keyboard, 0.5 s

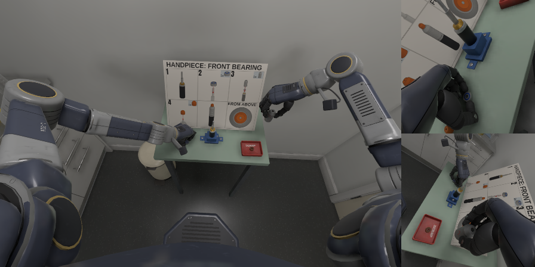R 260 493 384, 0 100 0, -98 0 22, 19, tips 15 30 124, 22 64 125, 4 64 124, -12 60 122, -27 61 109. L -65 696 375, 0 100 0, -68 0 -73, 10, tips 18 -29 107, 18 -65 107, 6 -44 74, -10 -40 66, -22 -40 59. Base. Head 3 58. Camera 692, 0 85 52, 100 0 0

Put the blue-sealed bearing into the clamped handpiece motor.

R> x15 L> x4 thumb 0 -2 -1 index 1 4 -1 middle 0 0 -1
